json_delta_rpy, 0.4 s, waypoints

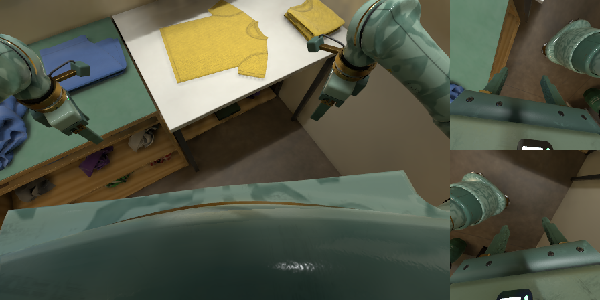R 373 -283 968, 0 -1 -100, 82 -57 1, 69. L 370 313 954, 0 0 -100, -83 -56 0, 69. Base. Head -6 69. Camera 106 -6 1394, 36 -4 -93, -10 -99 0

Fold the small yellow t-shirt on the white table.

{"right": {"position": {"x": 3.0, "y": 4.5, "z": 1.8}, "rotation": {"roll": 0.1, "pitch": 0.5, "yaw": 14.9}, "grip": 0.54}, "left": {"position": {"x": 3.7, "y": -17.4, "z": 6.9}, "rotation": {"roll": 0.0, "pitch": 0.2, "yaw": -14.3}, "grip": 0.54}}
